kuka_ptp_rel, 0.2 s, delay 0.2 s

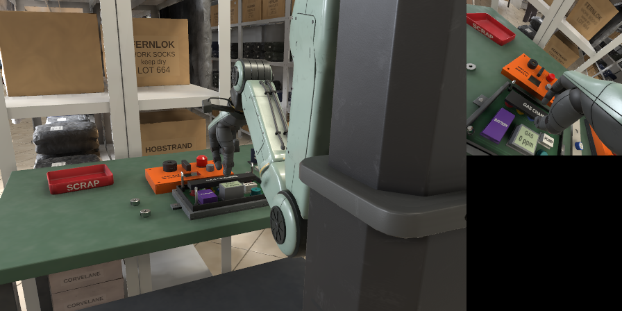R joints 4 1 131 4 -95 -6, 523 1 77, 0 0 -100, 100 5 0, 18, tips 20 30 149, 20 83 150, 8 52 89, -13 48 80. Torso joints 661. Base. Camera -326 281 367, 90 -33 -28, -34 -94 0

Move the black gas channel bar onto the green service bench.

PTP_REL {A1 -0.02, A2 -0.62, A3 -0.70, A4 -0.02, A5 1.34, A6 -0.08}
GRIP(18.4)
